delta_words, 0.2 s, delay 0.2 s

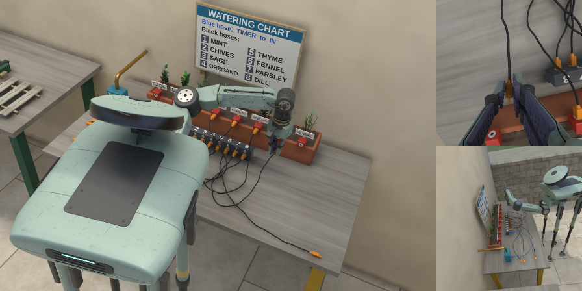R 304 1170 1267, 0 100 -1, -76 1 65, 13. Base. Camera 1320, 4 67 74, 100 -6 0

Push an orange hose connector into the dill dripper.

R right 9 down 13 away 73 ccw 15 close 13
